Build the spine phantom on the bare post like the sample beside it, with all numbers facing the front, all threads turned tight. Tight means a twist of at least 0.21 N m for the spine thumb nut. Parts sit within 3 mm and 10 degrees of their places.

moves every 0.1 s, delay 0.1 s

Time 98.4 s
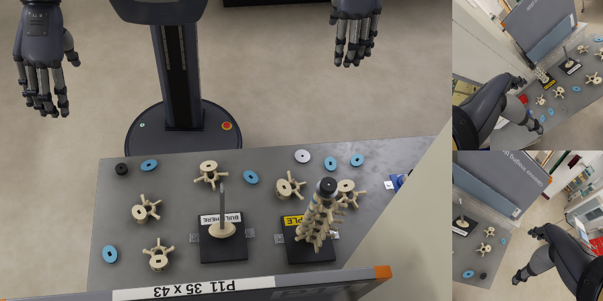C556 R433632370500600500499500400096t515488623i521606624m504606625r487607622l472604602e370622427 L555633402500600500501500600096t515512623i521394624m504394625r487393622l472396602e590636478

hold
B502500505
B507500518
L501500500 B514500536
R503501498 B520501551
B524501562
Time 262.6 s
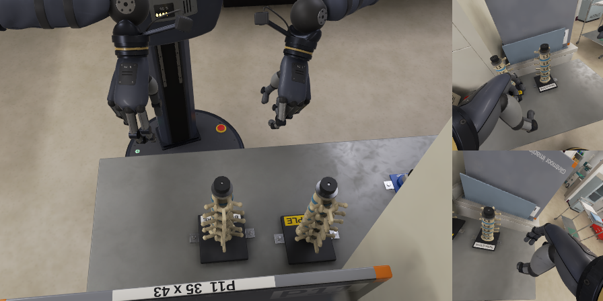C556 R466659369517598496481500402050t515514625i524579625m506580625r490540566l479539560e381610395 L523674388459591493484500599031t516485608i516421608m506456574r490460566l479461559e595645474

done
